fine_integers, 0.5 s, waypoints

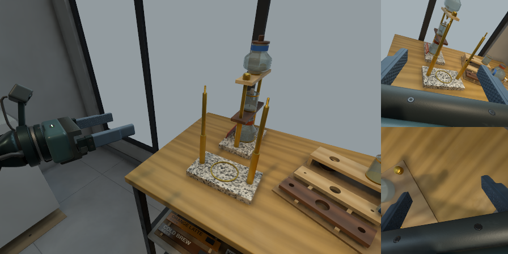R 360 -599 179, 28 -40 -88, -82 -57 0, 110. L 399 275 269, 84 -54 -7, -52 -84 16, 110. Base. Head 17 30. Camera 116 26 460, 83 25 -50, 29 -96 0
36000,-59914,17909,25141,-13120,6472,11000,39944,27530,26860,19576,-3995,17381,11000,0,0,0,2916,5275

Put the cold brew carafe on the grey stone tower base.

35946,-59925,17925,25246,-13041,6498,11000,39912,27509,26890,19563,-3999,17393,11000,8202,4801,1501,2916,5275
